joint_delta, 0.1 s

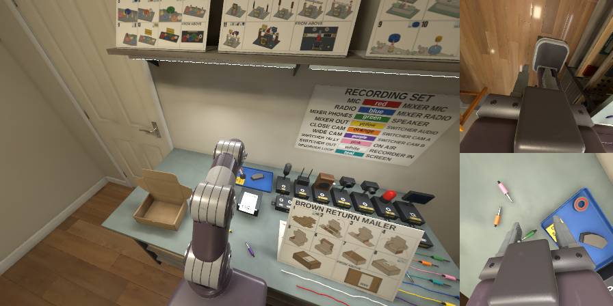R joints 85 29 44 63 34 33 -84, 172 -692 108, 32 -23 -92, -48 -88 5, 67. L joints 7 -5 41 122 0 22 -8, 295 217 137, -1 0 -100, 0 -100 0, 30. Torso joints 770. Base. Head -72 40. Camera -33 -83 796, 24 -73 -64, -95 -31 0

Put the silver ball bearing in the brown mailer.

R530621424388495554527500 L500500500500498500502500 B500500500 E501500
